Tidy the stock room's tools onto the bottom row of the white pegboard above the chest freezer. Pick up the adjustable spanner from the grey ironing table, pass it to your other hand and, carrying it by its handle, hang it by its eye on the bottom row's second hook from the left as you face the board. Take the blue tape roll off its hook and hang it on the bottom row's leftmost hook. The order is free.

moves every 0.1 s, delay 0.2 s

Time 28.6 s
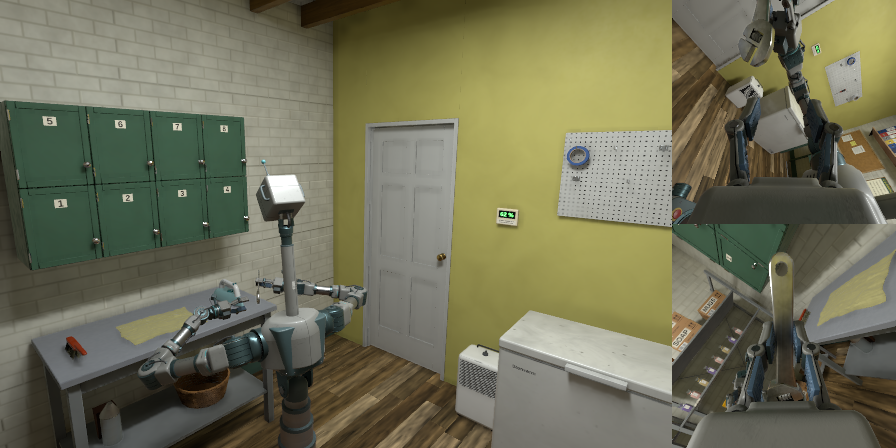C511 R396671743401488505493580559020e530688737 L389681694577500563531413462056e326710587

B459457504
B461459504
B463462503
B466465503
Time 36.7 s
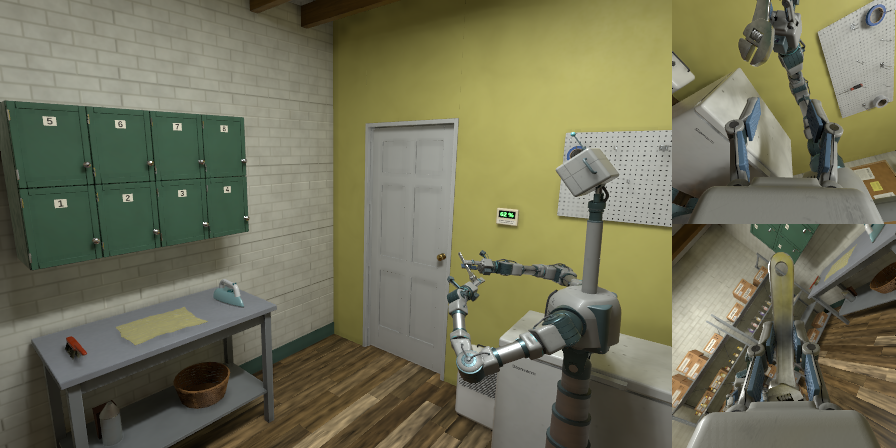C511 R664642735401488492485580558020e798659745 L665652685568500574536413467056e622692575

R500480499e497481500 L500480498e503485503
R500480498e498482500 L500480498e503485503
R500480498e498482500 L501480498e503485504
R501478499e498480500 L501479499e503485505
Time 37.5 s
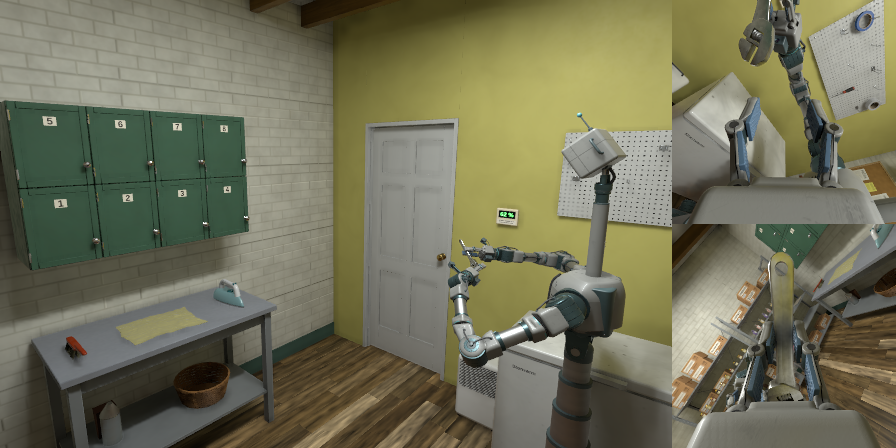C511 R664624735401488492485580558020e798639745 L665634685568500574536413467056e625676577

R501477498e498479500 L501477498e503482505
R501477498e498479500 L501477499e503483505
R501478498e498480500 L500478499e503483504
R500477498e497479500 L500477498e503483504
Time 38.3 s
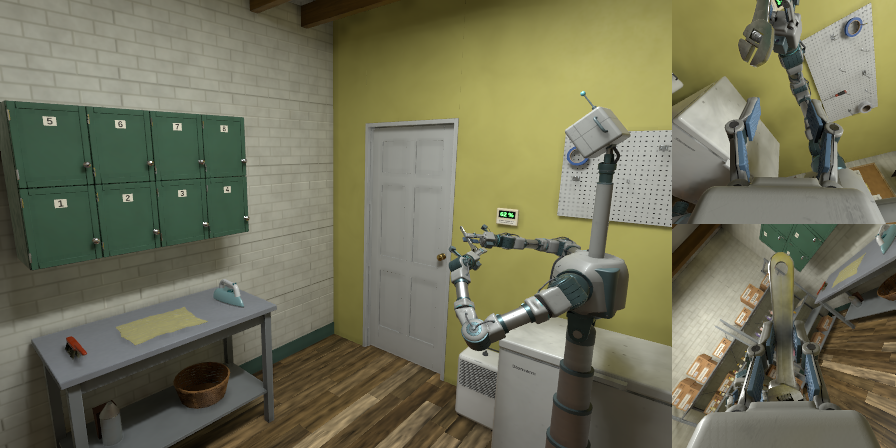C511 R664607735401488492485580558020e798623744 L664617685568500574537413467056e627663579

R500489498 L500490498e505495504
L500494498e503500505
R500497499
hold
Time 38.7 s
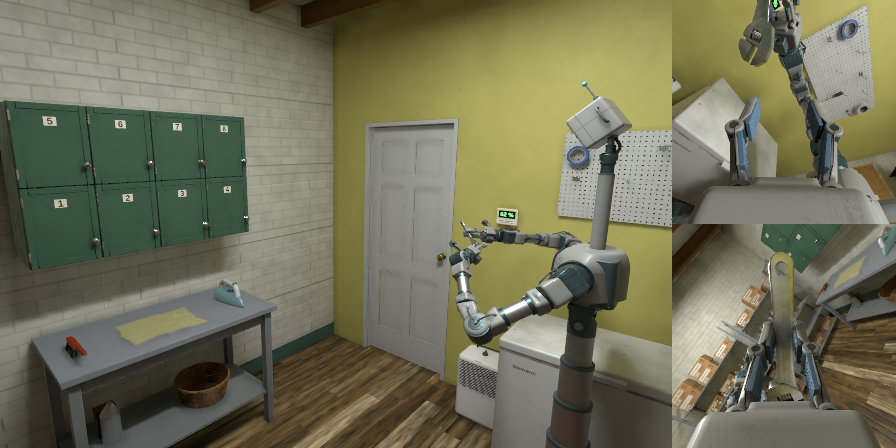C511 R664601735401488492485580558020e798616744 L664611685568500574537413467056e629658580

hold
hold
R503495501500502500500
R506494507501504501500
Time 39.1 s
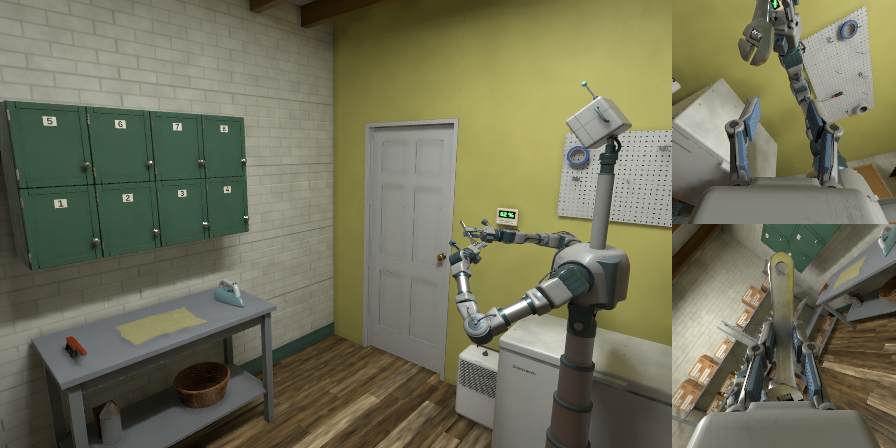C511 R664601735401488492485580558020e798616744 L664611685568500574537413467056e629659581

R512491517502507501500
R517488526503510501500
R522484535504514501500
R526481540505516502500
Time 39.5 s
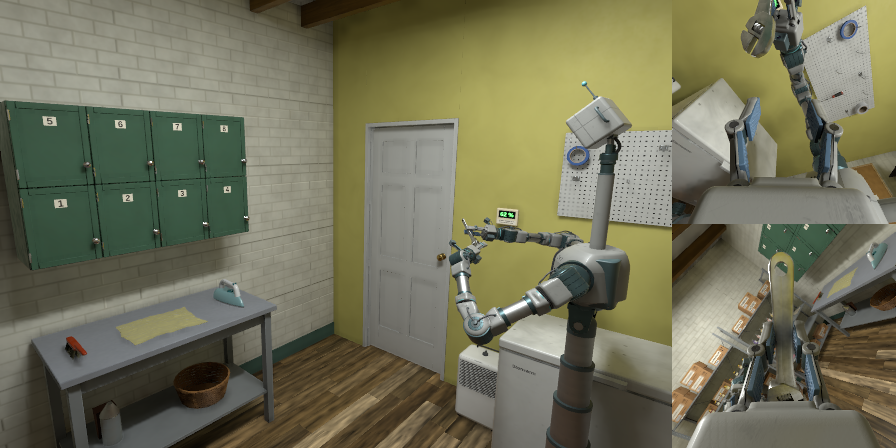C511 R669598743401487502491578562020e803615743 L664611685568500574536413467056e629658581

R529481542505517502500
R530482541505518501500
R532483539504518501500
R534483537504517500500
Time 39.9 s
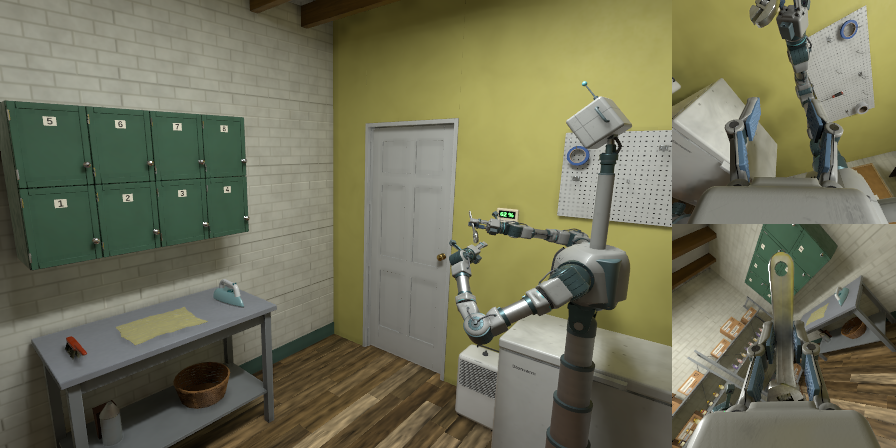C511 R679592760404484522503574567020e809613741 L664611685568500574537413467056e629658581

R536483537504517500500
R537483535504517499500
R539484533504517498500
R541485532503518498500
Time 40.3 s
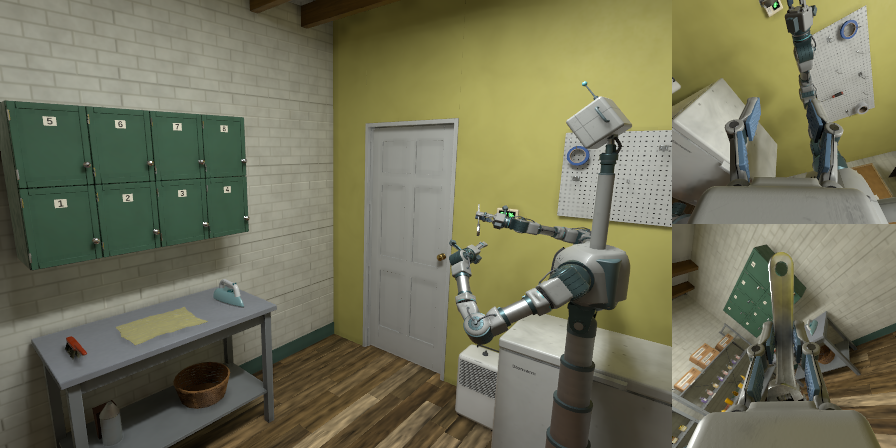C511 R694586778413482545521569569020e818610738 L665611685568500574537413467056e629658581

R542485529503518498500
R544484527503517498500
R546485525502517497500
R547486522502517496500
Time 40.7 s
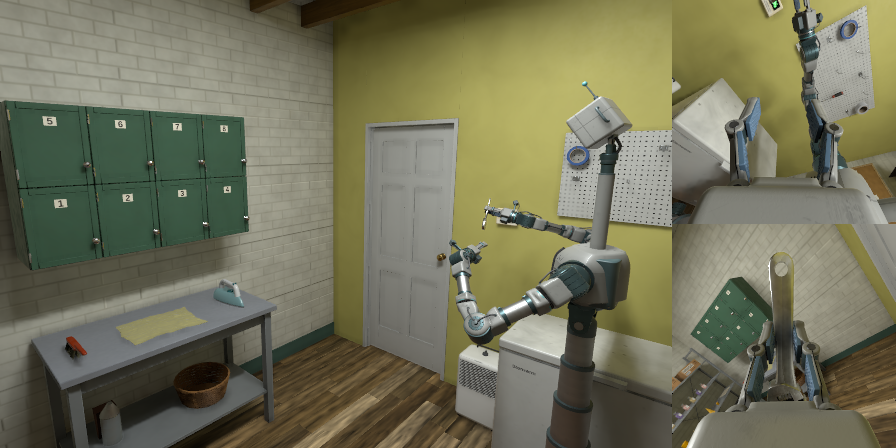C511 R712580793427482566542564564020e825610734 L664611685568500574537413467056e629659581

R548485520502517496500
R549485518501516496500
R550486515501516496500
R551486513501517496500
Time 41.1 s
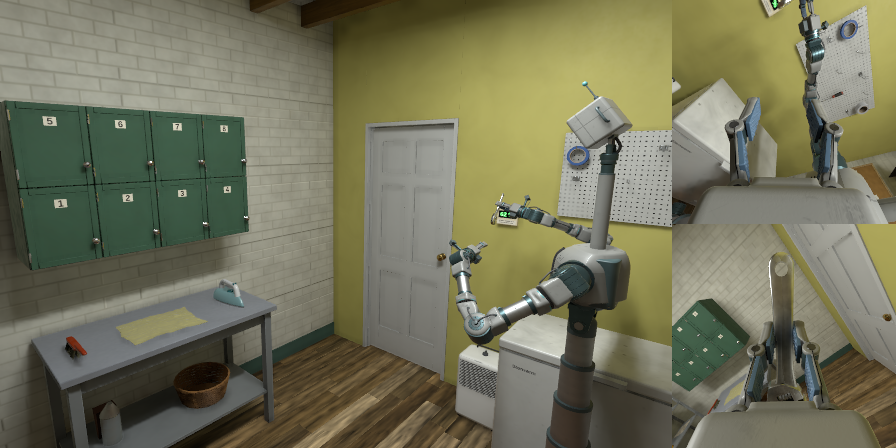C511 R736574805447484583562559551020e833610728 L665611685568500574537413467056e629659580

R551486510500517495500
R552486508499516495500
R553486505499516495500
R553486502499516495500
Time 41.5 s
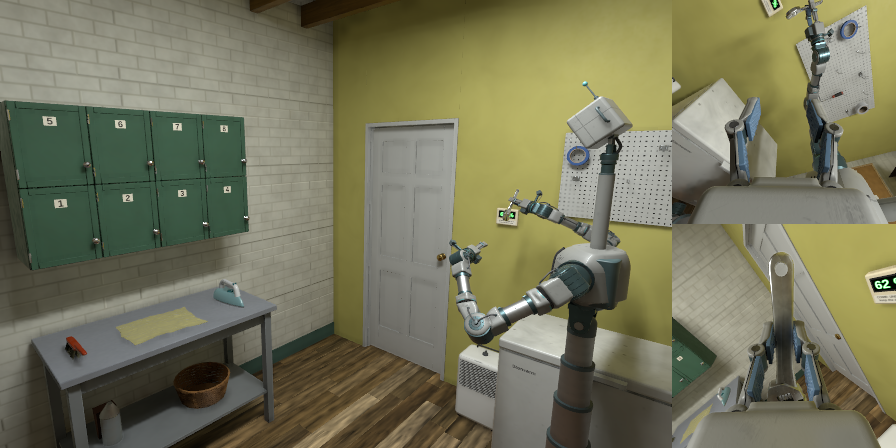C511 R759569812468487594578553534020e838611724 L664611685568500574537413467056e629659580

R553486499498516494500
R553486496498515494500e506504494 Le500499502
R552486493497515494500
R552486490496516494500
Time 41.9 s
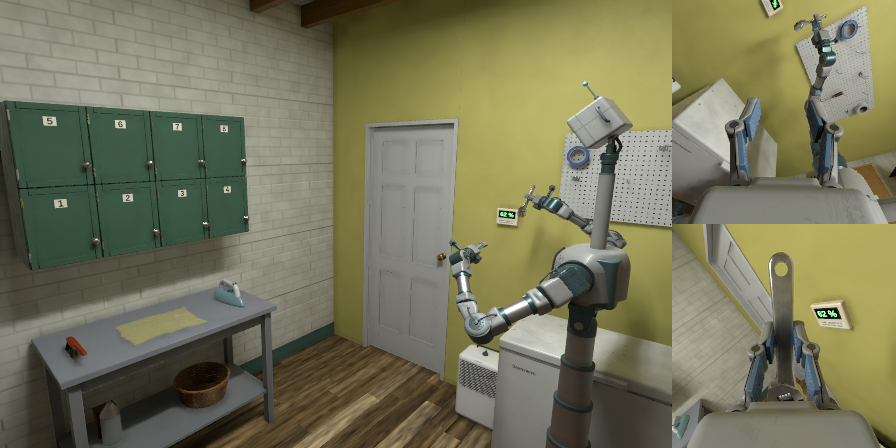C511 R782564813490492599588546513020e842613720 L665611685568500574537413467056e629658580

R551486485496515494500
R549485481496515495500
R549485476495515495500
R547484473494515494500e503501498
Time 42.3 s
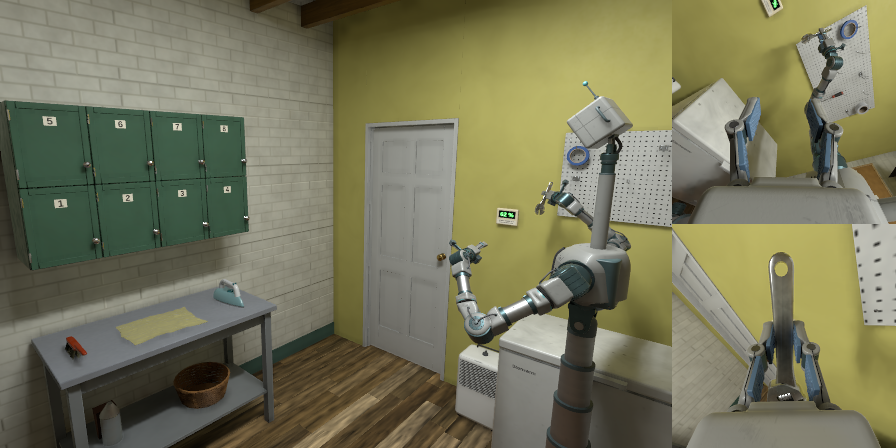C511 R805559808512498599592538490020e845613717 L665611685568500574537413467056e629658580

R544484470494514494500e500501499
R542485468493514494500e500500501
R540485465493514495500e499499501
R539484463493513495500e498498503
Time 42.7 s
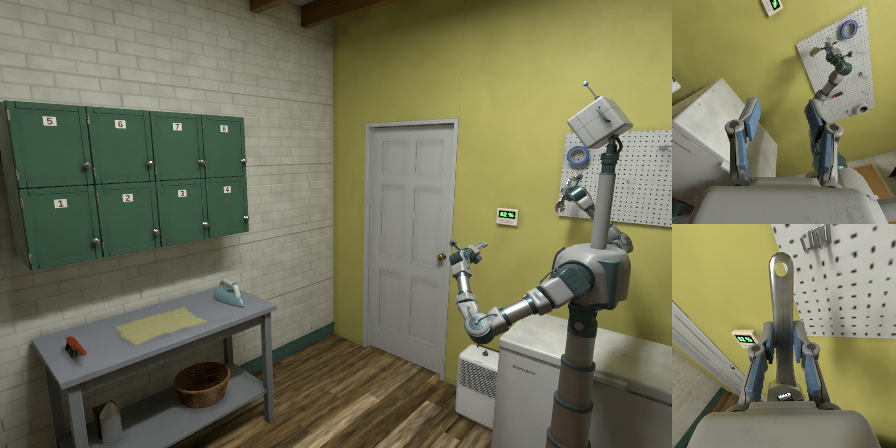C511 R824555798530504595591528470020e846614716 L665611685568500574537413467056e629658580

R538484462492512495500
R538484462491512495500
R538483463491512496500
R537484464491511496500
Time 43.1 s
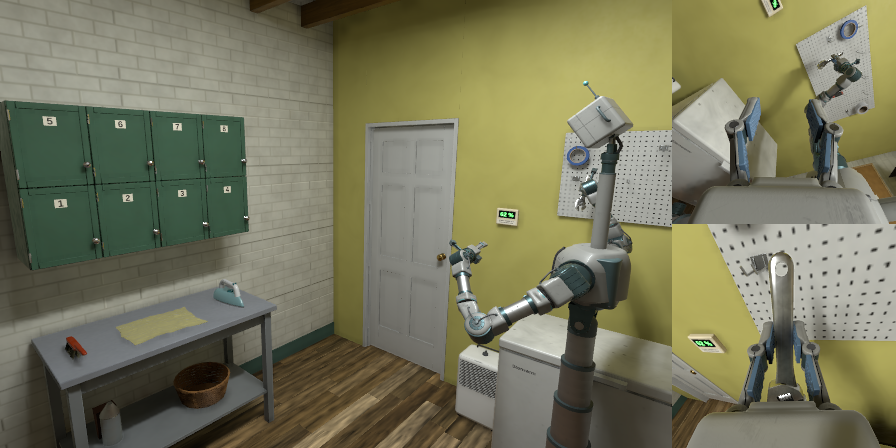C511 R844548781550514586585514449020e846612716 L665611685568500574537413467056e629658580

R532486468492510496500
R527488474493508497500
R518490481495506498500
R510493488497504498500
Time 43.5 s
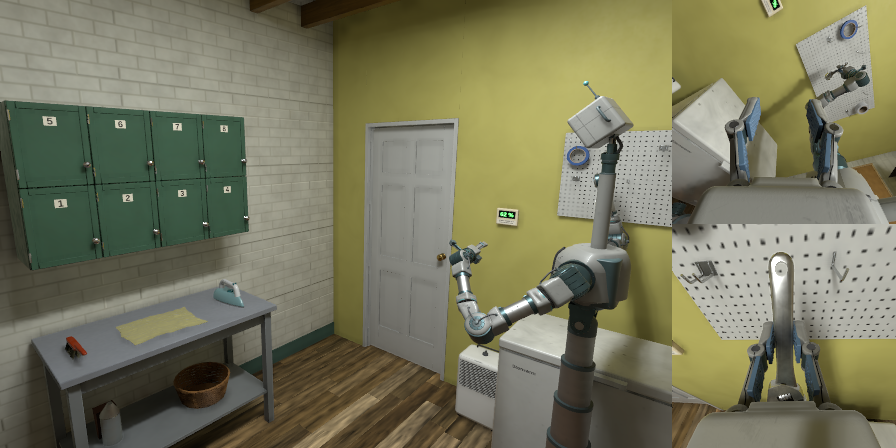C511 R859544769562521576577503436020e842609720 L665611685568500574537413467056e629658580

R504495494
hold
hold
R499497497
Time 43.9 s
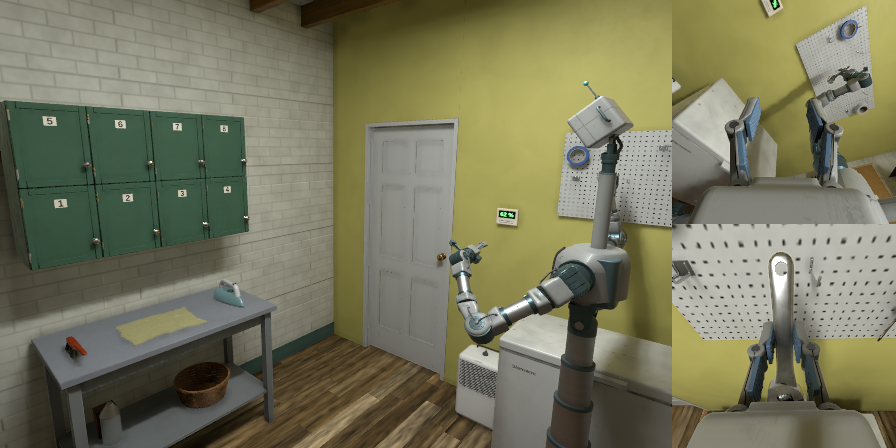C511 R862542766565522573575499434020e841608721 L665611685568500574537413467056e629658580

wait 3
R500497498e502499496
Re504500494
R500497497e506499492
Re509497489
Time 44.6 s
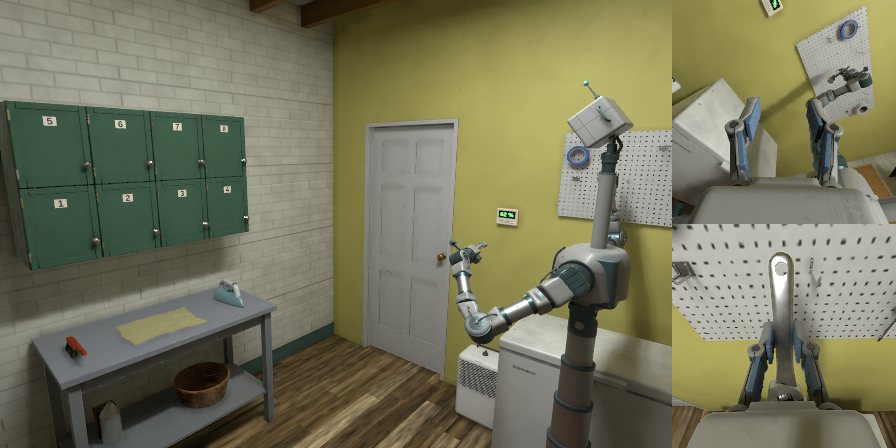C511 R862542766565522573575500434020e842608721 L665611685568500574537413467056e629658580

Re512495485
Re514494482
Re516493478
Re516490476
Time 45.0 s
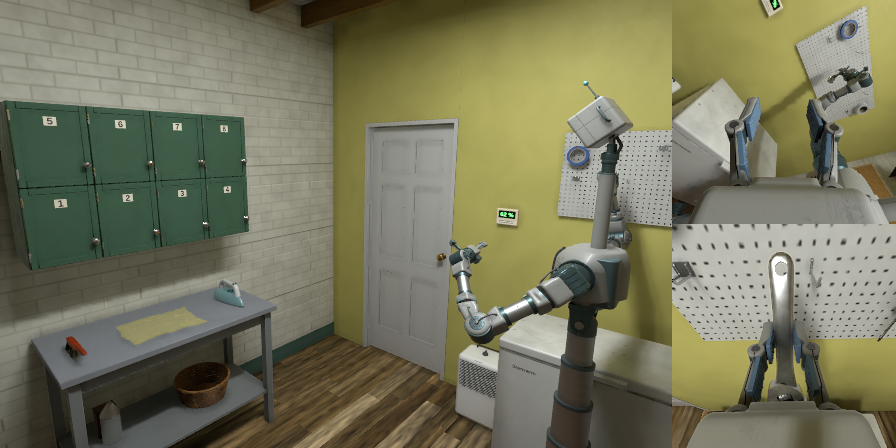C511 R862542766565522573575499434020e846606716 L665611685568500574537413467056e629658580

R500497496e516489474
R500497496501500500500e515487472
R500497497e513486472
Re511483471
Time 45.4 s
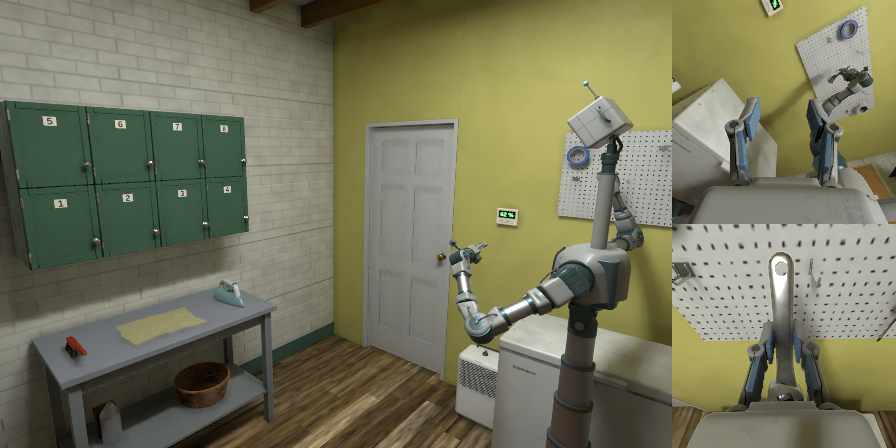C511 R862542766565522573575499433020e853602706 L665611685568500574537413467056e629658580

Re510482470
R501498497e508482470
Re505479470
Re503479470
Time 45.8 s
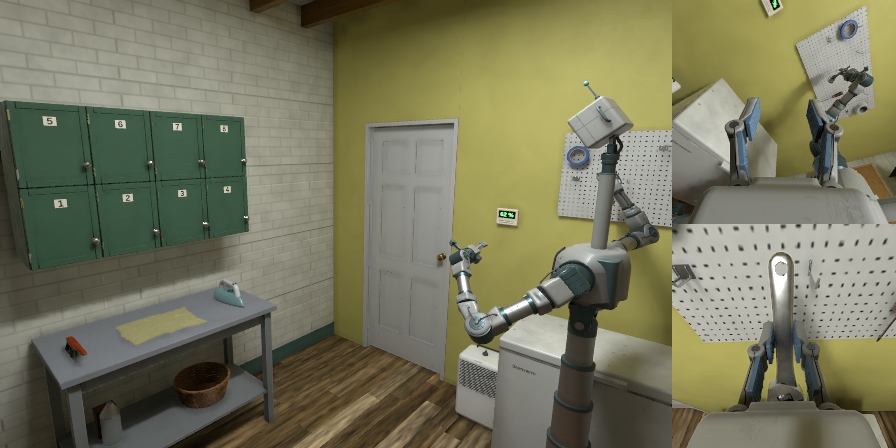C511 R862542766565522573574500433020e858595693 L665611685568500574537413467056e629658580

R500497497e500477470
Re498476470
Re497481478
R502498496499500501500
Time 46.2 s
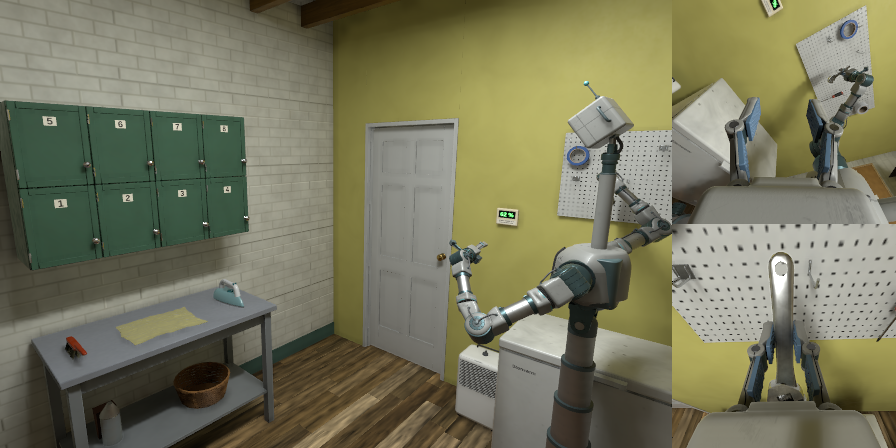C511 R862542766565522573574500433020e860585679 L665611685568500574537413467056e629658580

R505499496497500503500e500501504
R509499496495500505500
R513499495493500507500
R515498493492501508500
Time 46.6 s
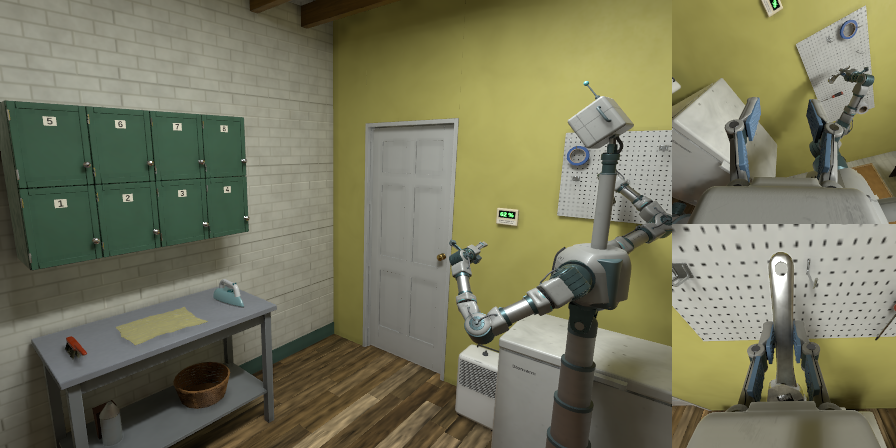C511 R863542766564526572575500433020e859580675 L664611685568500574537413467056e629658580

R516497492491501509500
R517498491490501510500
R516498492491500509500
R513498493492500508500
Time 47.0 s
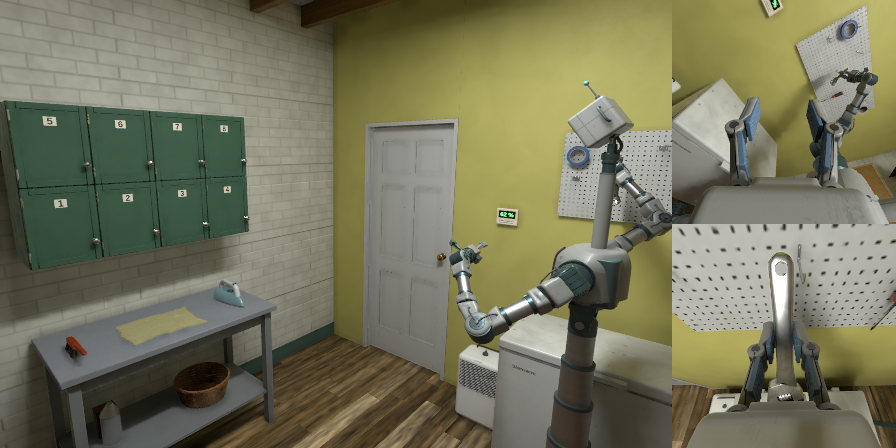C511 R870542764560544567574500433020e856575676 L665611685568500574537413467056e629658580

R509498494494501506500
R505498496497501503500
R503498496498500501500
hold
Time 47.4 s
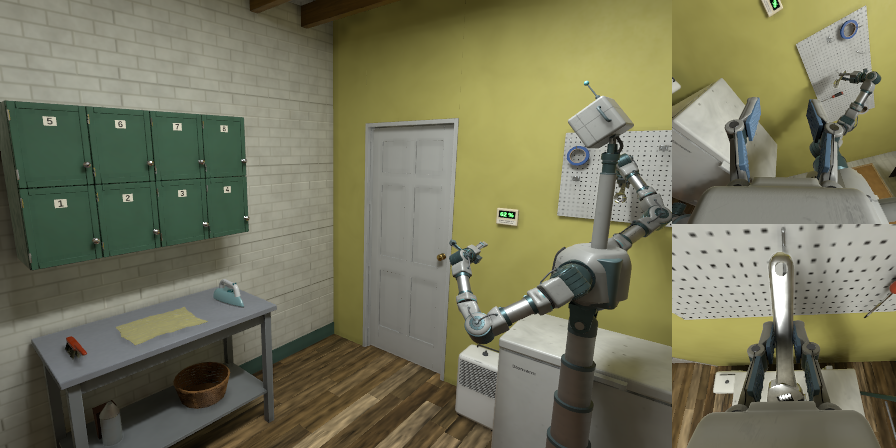C511 R876543763555557561574501432020e854571678 L665611685568500574537413467056e629658580

hold
hold
R500498498500500501500
hold
R500501499
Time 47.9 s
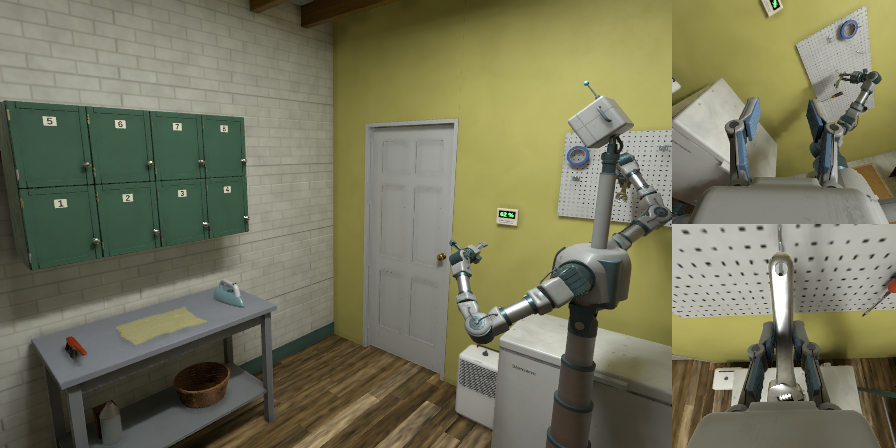C511 R876543762555558560574500432020e854571678 L665611685568500574537413467056e629658580

R502504501
R504507502
R505509503
R505510503
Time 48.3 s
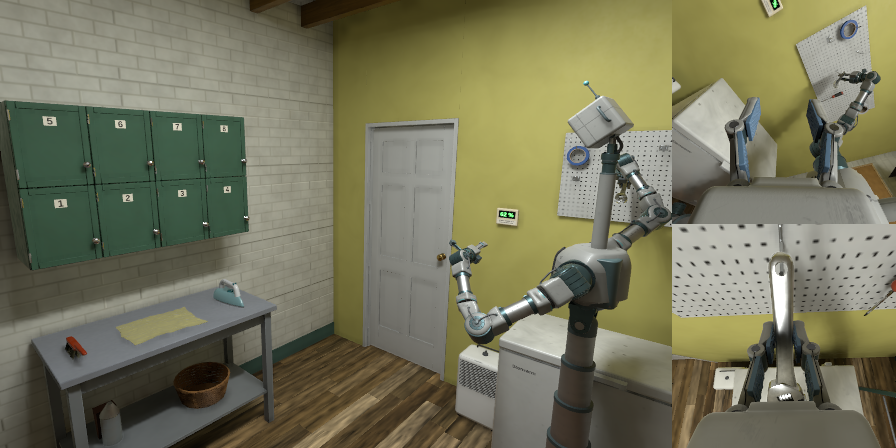C511 R877544763554559560574501433020e854572678 L664611685568500574537413467056e629658580

R504509503501500499500
R504508502503500497500
R504507501504500496500
R504506501506500495500
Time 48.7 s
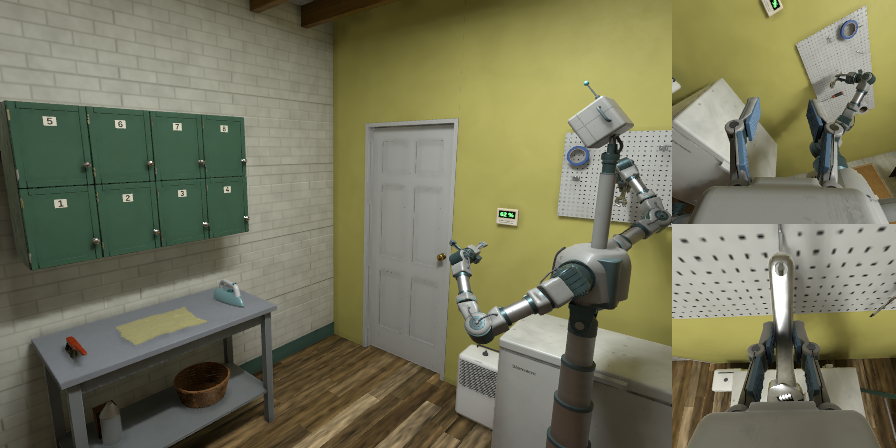C511 R879549766555558560574501432020e856576679 L665611685568500574537413467056e629658580

R504505502507500494500
R504505502508500492500
R504504502509500492500
R505503503509500492500
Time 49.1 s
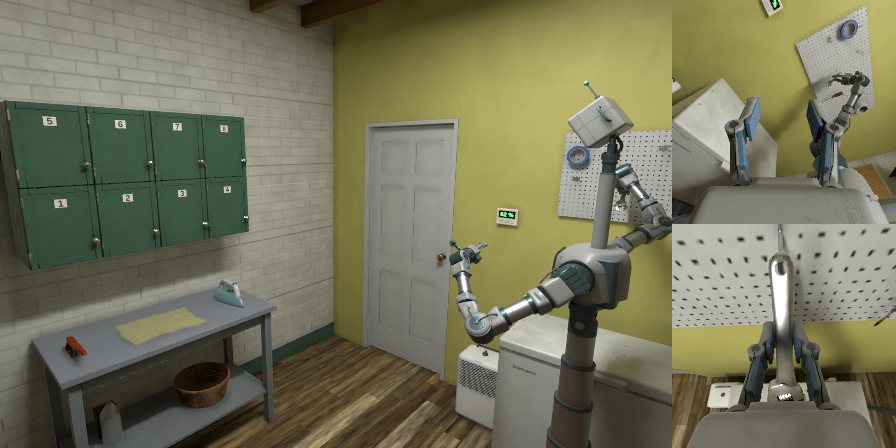C511 R881553768559548565574501432020e860583677 L665611685568500574537413467056e629658580

R506503504509500491500
R506503504509500491500
R505503504510500491500
R506502504509500491500
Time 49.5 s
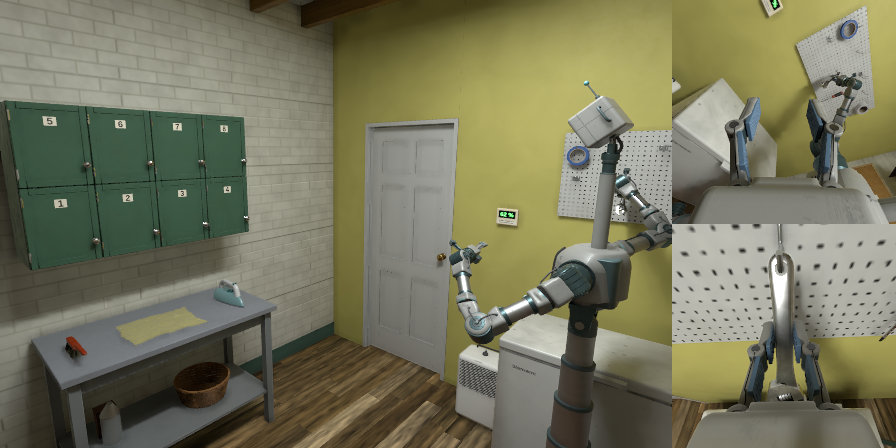C511 R883556770564530570574500432020e863592673 L665611685568500574537413467056e629658580

R507501504508499492500
R507501505508499492500
R507501505509500492500
R507501506509500493500
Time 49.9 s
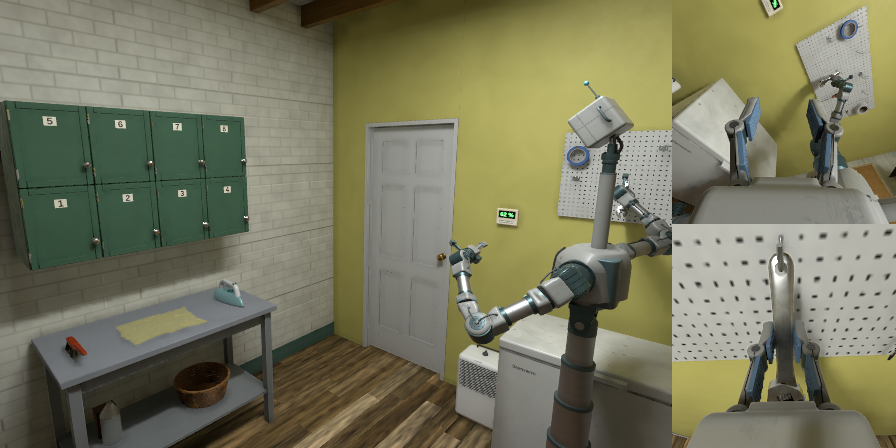C511 R886557774567508574574500433020e865601670 L664611685568500574537413467056e629658580

R508500506508500493500e501518506
R508500506507500493500e501517505
R508499506507500493500
R506499504505500495500
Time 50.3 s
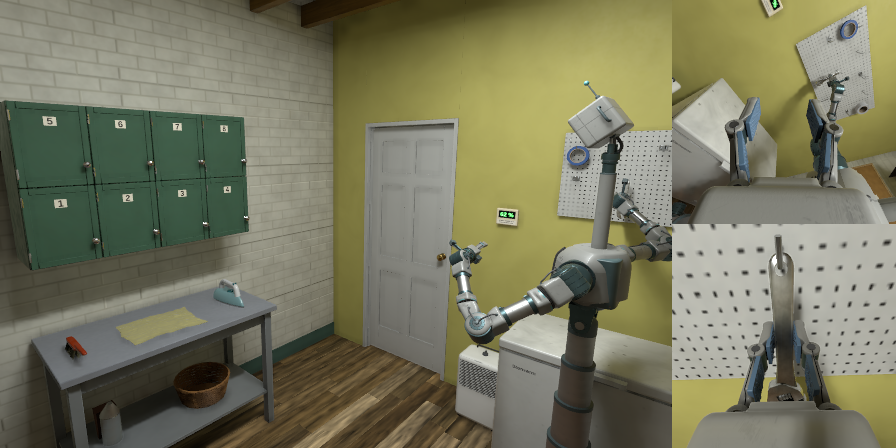C511 R889558777567492574574501433020e866606671 L664611685568500574537413467056e629658580

R503499501503500497500
R501498499
hold
hold
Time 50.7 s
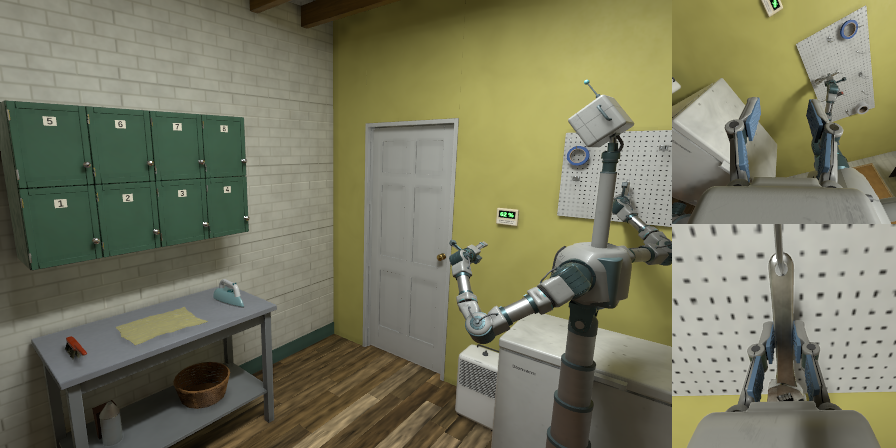C511 R892559780566480573574500433020e866611672 L665611685568500574537413467056e629658580

R500499498
R500500498501500499528
hold
R500500498500500500500
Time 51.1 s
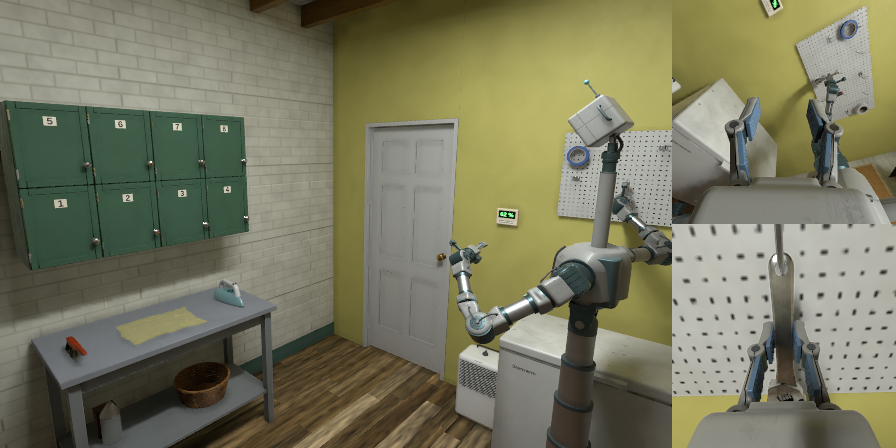C511 R892559780566480573574500433020e866611672 L664611685568500574537413467056e629658580

hold
hold
hold
hold
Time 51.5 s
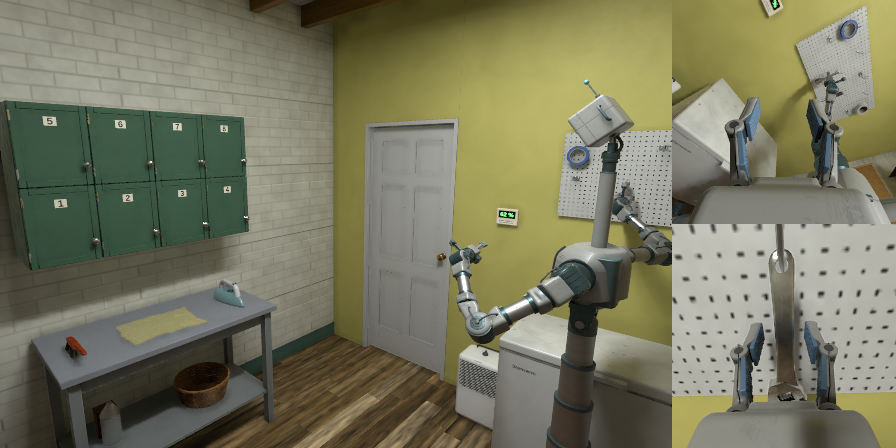C511 R892559780566480573574500433048e866611672 L664611685568500574537413467056e629658580

hold
R499498497
R497499494
R493500489
R486502482
R479503477
R470499475502500501500e501505490
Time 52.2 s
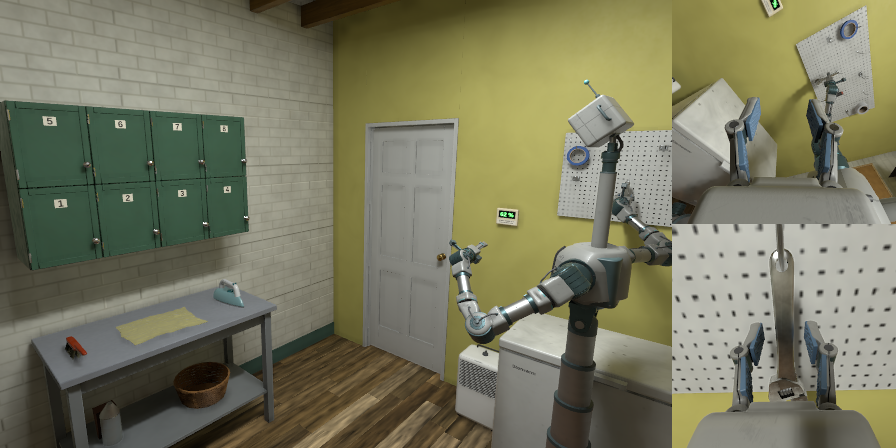C511 R890560778566480573574500433048e866611671 L665611685568500574537413467056e629658580

R463493480503501502500e501503502
R463482499505501503500e498497524
R467471519508501504500
R472467529509501505500
